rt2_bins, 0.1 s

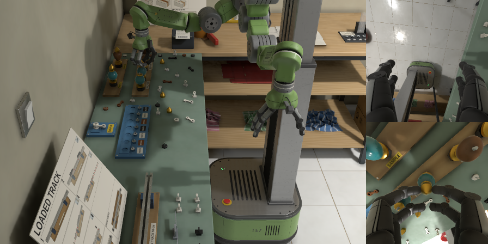R 534 -117 99, 0 -1 -100, -62 -78 1, 18, tips 19 -18 131, 18 16 130, -18 12 128, -18 -11 128. L 54 566 209, 0 0 -100, 100 7 0, 126, tips 18 74 147, 18 -74 147, -18 -74 147, -18 74 147. Base. Camera 348 1728 1016, 0 -83 -56, -100 0 -1

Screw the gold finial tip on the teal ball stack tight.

0 131 129 128 128 128 84 249 128 128 128 128 127 127 128 128 128 128 128 128 128 128 128 128 128 128 0 128 128 128 128 128 128 128 128 128 128 128 128 128 128 128
